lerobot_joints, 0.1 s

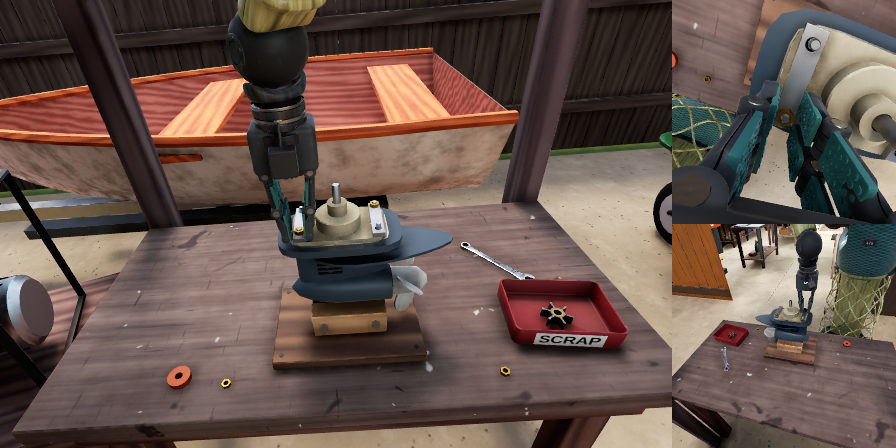R joints 135 20 22 116 -55 -37 36, 657 -167 258, 0 0 -100, 26 -96 0, 19. Torso joints 702. Base. Camera 236 -330 553, 80 20 -56, 20 -98 -7
{"j1.pos": 135.4, "j2.pos": 20.2, "j3.pos": 22.3, "j4.pos": 116.3, "j5.pos": -54.5, "j6.pos": -37.4, "j7.pos": 35.9, "grip.pos": 17, "t1.pos": 702.4, "forward.pos": 0.0, "left.pos": 0.0, "turn_left.pos": 0.0}

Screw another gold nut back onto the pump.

{"j1.pos": 133.8, "j2.pos": 23.1, "j3.pos": 25.0, "j4.pos": 116.3, "j5.pos": -59.1, "j6.pos": -40.1, "j7.pos": 21.7, "grip.pos": 17, "t1.pos": 702.7, "forward.pos": 0.0, "left.pos": 0.0, "turn_left.pos": 0.0}
